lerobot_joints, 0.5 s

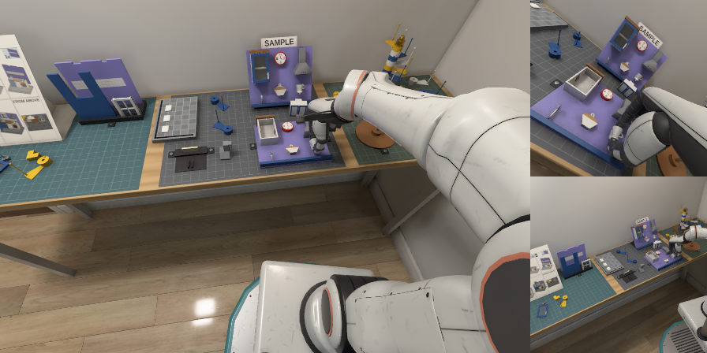R joints -2 -12 132 3 31 -26, 518 52 37, -3 -3 -100, 98 20 -4, 10, tips 22 43 177, 22 84 178, 10 63 89, -14 60 80, -31 60 72. Torso joints 327. Base. Camera 12 163 581, 56 5 -83, 9 -100 0
{"j1.pos": -1.8, "j2.pos": -12.2, "j3.pos": 131.5, "j4.pos": 2.6, "j5.pos": 30.6, "j6.pos": -25.8, "grip.pos": 7, "thumb_x.pos": 21.7, "thumb_y.pos": 42.6, "thumb_z.pos": 176.5, "index_x.pos": 22.2, "index_y.pos": 84.3, "index_z.pos": 177.9, "middle_x.pos": 9.6, "middle_y.pos": 63.3, "middle_z.pos": 88.9, "ring_x.pos": -14.0, "ring_y.pos": 60.0, "ring_z.pos": 79.8, "little_x.pos": -31.2, "little_y.pos": 59.6, "little_z.pos": 72.4, "t1.pos": 326.6, "forward.pos": 0.0, "left.pos": 0.0, "turn_left.pos": 0.0}

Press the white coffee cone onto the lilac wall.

{"j1.pos": -2.8, "j2.pos": -11.0, "j3.pos": 131.9, "j4.pos": -0.6, "j5.pos": 29.4, "j6.pos": -21.3, "grip.pos": 0, "thumb_x.pos": 23.1, "thumb_y.pos": 54.4, "thumb_z.pos": 173.6, "index_x.pos": 23.6, "index_y.pos": 75.3, "index_z.pos": 175.2, "middle_x.pos": 9.5, "middle_y.pos": 63.1, "middle_z.pos": 89.4, "ring_x.pos": -14.2, "ring_y.pos": 60.3, "ring_z.pos": 79.4, "little_x.pos": -30.3, "little_y.pos": 58.8, "little_z.pos": 72.7, "t1.pos": 326.5, "forward.pos": 0.0, "left.pos": 0.1, "turn_left.pos": 0.0}
